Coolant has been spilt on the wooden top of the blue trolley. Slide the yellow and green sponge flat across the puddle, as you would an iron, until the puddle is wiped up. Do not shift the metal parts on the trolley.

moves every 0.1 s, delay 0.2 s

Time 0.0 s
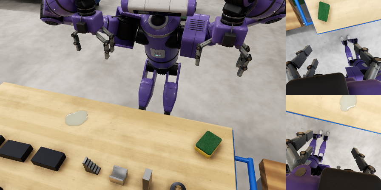C543 R444612431500600500403500526128e390590481 L561604393500600500403500526128e619572446

hold
L501500500
L503500499
L508500497499499501500
L514500495498498501500e509505505
L519501494497498501500e511506507
L523503492497498502500e514509508
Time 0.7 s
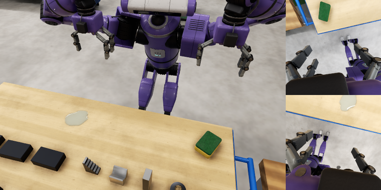C543 R444612431500600500403500526128e390590481 L564604392499600499403499525128e622574447

L527505491497498502500e517512508
L530507490496498502500e518515507
L532510489496497502500e519519507
L532514488497498503500e519522505
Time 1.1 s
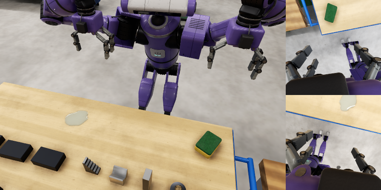C543 R444612431500600500403500526128e390590482 L575605388496600494402498522128e629579450

L530517487497499503500e518525502
L526522485498500503500e516528499
L522527484498502503500e513530496
L516530483498503502500e511532493
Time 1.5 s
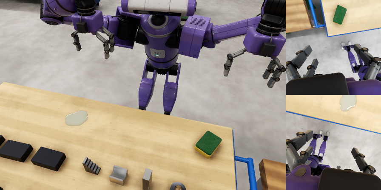C543 R444612431500600500403500526128e390590482 L588612383491599489402493520128e637591451

L508531483498505502500e507533489
L501533482499506502500e503532485
L494533480499507501500e499532481
L486531479499509501500e495529479
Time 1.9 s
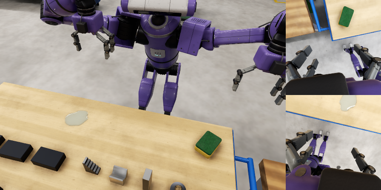C543 R444612431500600500403500526128e390590481 L594625375486598488404490526128e641605447

L479530480499510500500e490527475
L473527481498511499500e488523476
L469523483497512499500e486519477
L467519484497511499500e485516478
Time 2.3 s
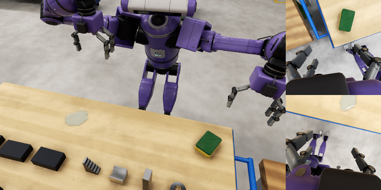C543 R444612431500600500403500526128e390590481 L587639366483598489409489540128e637617436

L466515486497511498500e483513478
L467512488497511498500e483509480
L469509490497510498500e483506481
L473506492497508498500e485503485
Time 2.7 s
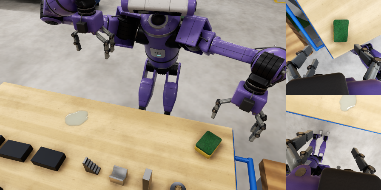C543 R444612431500600500403500526128e390589482 L573647359484598488418493556128e629623425

L478504494497507498500e488502488
L483502496497506499500e490500491
L488503498499504499500e492503493
L493498498e497497497
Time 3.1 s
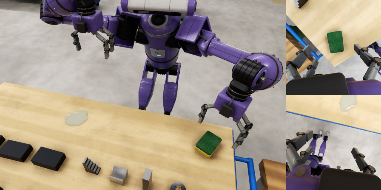C543 R444612431500600500403500526128e390590481 L561650356486598486425499566128e623625419

L498503500500501500500e499502499
L500500500e500501500
hold
hold
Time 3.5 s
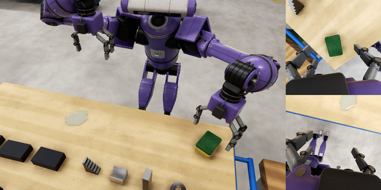C543 R444612431500600500403500526128e390589482 L559650355486598485427500569128e622624418

L500510500500500500462
L500522501
L500525502
L501522501
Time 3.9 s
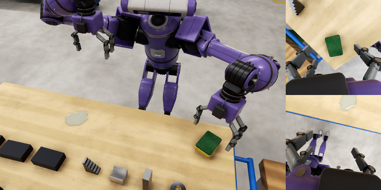C543 R444612431500600500403500526128e390590481 L559653355486598486427500569128e623626419

L501520501500500500460
L500517500500500500460
L500510500
hold
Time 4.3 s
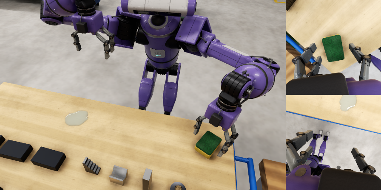C543 R444612431500600500403500526128e390590481 L559663356487598486427500569083e624629421

hold
L500499500500500500477
L500500500
hold
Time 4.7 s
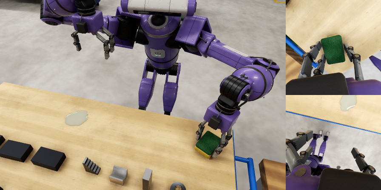C543 R444612431500600500403500526128e390590481 L559665356486598486427500569071e625629421

hold
hold
hold
R484506509e493500522 L496489501
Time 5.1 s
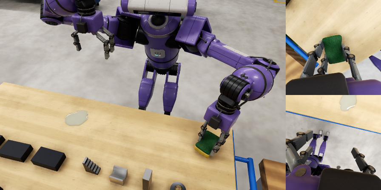C543 R444612431500600500403500526128e390590481 L559664356486598486427500569052e625629421

R468513518e486504542 L490479501
R460516524e485509549 L478478503499501500500
R459517524e488510549 L468486504500502500500
R460517522 L462495504500503500500
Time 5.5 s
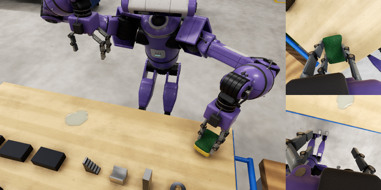C543 R436616436500600500403500526128e385592496 L556659356486598486427500569052e621628418

R461516521 L460500503500503500500
R460516523 L459502505500503500500e475501483
R459516524 L459501505500503500500e472505483
R460516524 L459500505500503500500e465517482
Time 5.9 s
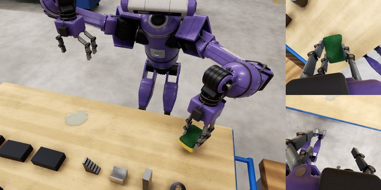C543 R418623446500600500403500526128e383596518 L539657358486598486430500572052e610630410

R461516523 L459501504500503501500e460524483
R463515520 L462502504500503501500e459525486
R468513518 L467502504500503500500e462522490
R482508511 L480501503e476512494
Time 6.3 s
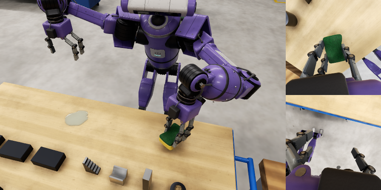C543 R400631456501600500403501526128e385597536 L521657360485598487434500575052e593639402

Le492504498
R501499500
hold
hold
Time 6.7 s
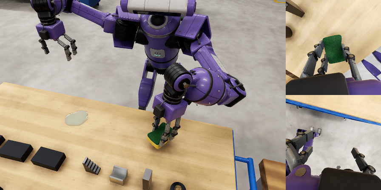C543 R393633460500600500403500526128e387597540 L514657361485598487435500576052e587642401

L500500500
hold
R501500499
R500500499 L500500500
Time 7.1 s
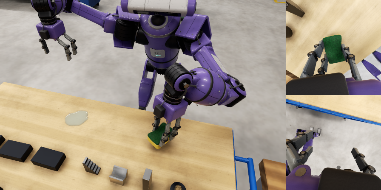C543 R393633460500600500403500526128e387597540 L514657361485598487435500576052e587642401

hold
hold
hold
L479500503500501500500e490487495
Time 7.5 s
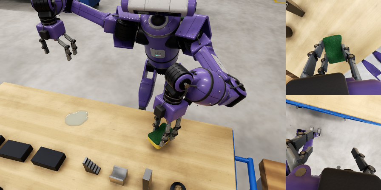C543 R393633460500600500403500526128e387597540 L514657361485598487435500576052e587642401

L457501505500503500500e480475491
L446500506500504500500e472470490
R499501500 L445500507500504500500e468471491
L446500506499504501500e462481493
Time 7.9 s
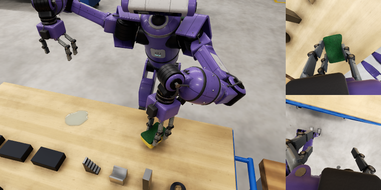C543 R393633460500600500403500526128e387597540 L502658362485598488438500578052e579633398

L446500506499504501500e457493496
L445500506500504501500e452495498
L444501507500504500500
L444501507499504500500
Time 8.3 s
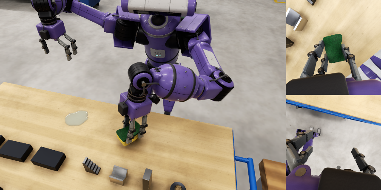C543 R393633460500600500403500526128e387597540 L478658365484598489442500582052e560627395

L445501507499504501500
L447502508499504501500
L451503509499503501500
L462508513499502501500
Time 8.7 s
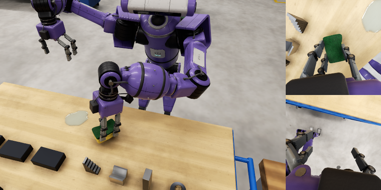C543 R393633460500600500403500526128e387597540 L454659368484598490448500585052e537625398

L474513517
L481514521
L483513524500501501500e491507504
L483508526e490503504
